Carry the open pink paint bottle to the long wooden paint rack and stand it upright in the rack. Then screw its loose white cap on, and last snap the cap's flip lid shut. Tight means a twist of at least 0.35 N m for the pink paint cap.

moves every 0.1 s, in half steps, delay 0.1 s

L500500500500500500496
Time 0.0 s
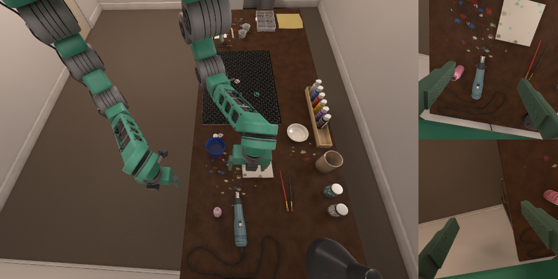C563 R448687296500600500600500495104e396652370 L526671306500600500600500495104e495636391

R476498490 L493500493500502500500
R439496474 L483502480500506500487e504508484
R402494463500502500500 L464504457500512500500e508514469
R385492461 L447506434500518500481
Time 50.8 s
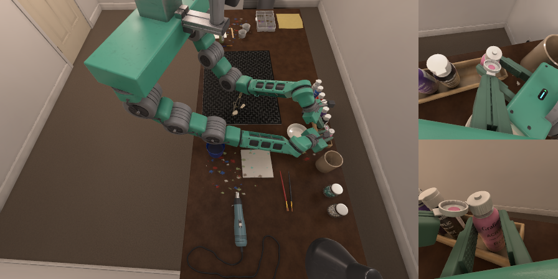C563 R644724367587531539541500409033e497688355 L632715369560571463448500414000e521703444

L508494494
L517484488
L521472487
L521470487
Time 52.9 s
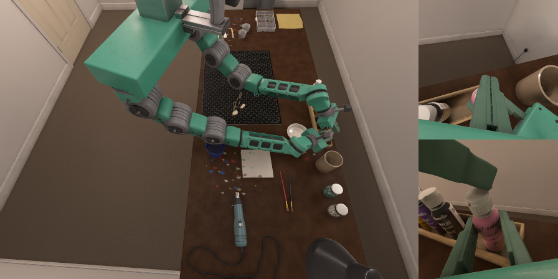C563 R644724366587531539542500409033e497688356 L646711360562568462448500414000e531691437

L487496507
R500498500500500500532 L487478510503500503510
L486456520501500501508
L483444534501498504521
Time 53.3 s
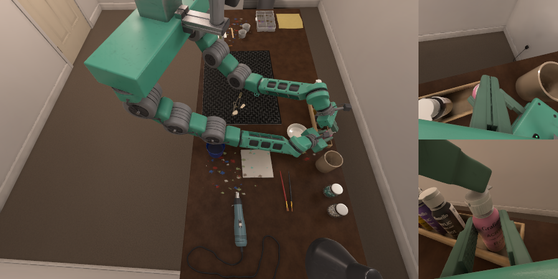C563 R644724367587531539542499409033e497688355 L644708362561571464448500414000e531691437

L478446560504498507500
L474454578506498508536
L473458588506498508500
R499500501 L472458589504498510540
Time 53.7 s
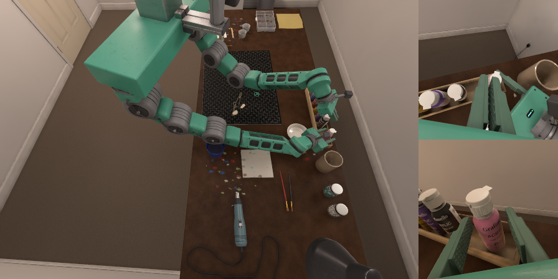C563 R644724367587531540542500409066e497688355 L638697377558574467450500414008e530693442

R496486499 L473458585504498510540
R493470496 L476462580506498508539
R487450493 L480470564506498508500
R483438492 L485480544504498507500
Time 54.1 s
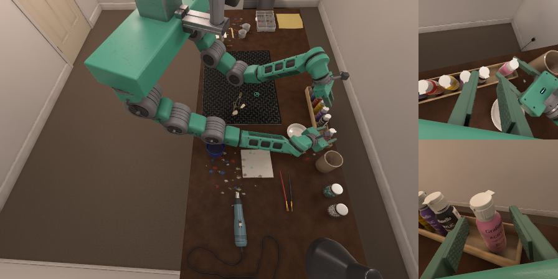C563 R643720366587531539542500409065e495689355 L633690391554578469451500413038e530694447

R483426492 L492490523
R483424492
R482424493 L500502500
R482430493
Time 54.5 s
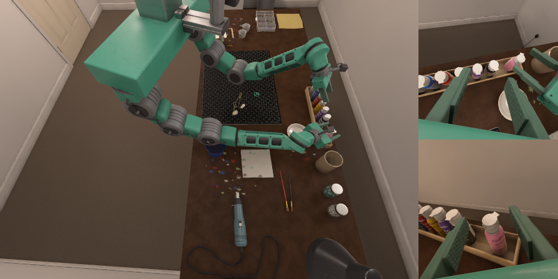C563 R639705364587531539541500409065e491690355 L632688396553580470451500413055e531694448

R484444493
R490460493
R494480497
hold
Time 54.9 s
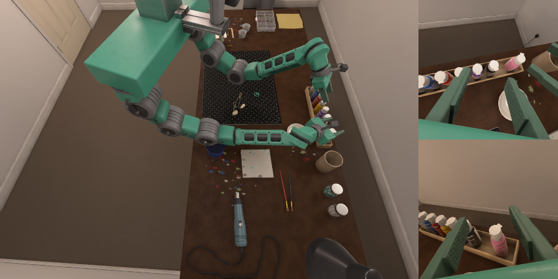C563 R636694363587531539541499409065e490690355 L632688396553580471451500413055e531694448

hold
hold
hold
hold
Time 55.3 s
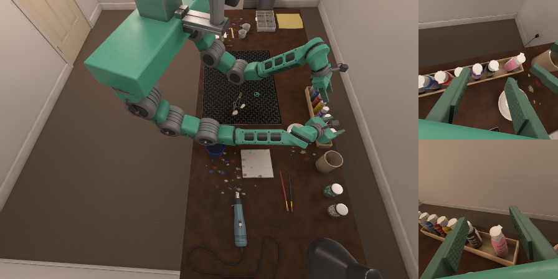C563 R636694363587531539542500409065e490690355 L632688396553580471451500413055e531694448

hold
hold
hold
hold
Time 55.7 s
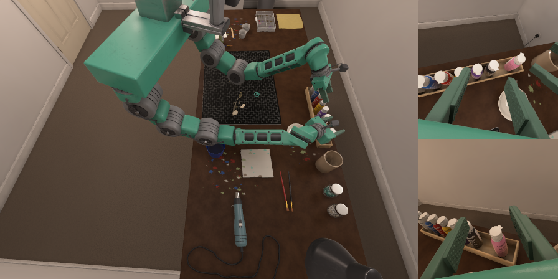C563 R636694363587531539542500409065e490690355 L632688396553580471451500413055e531694448

done
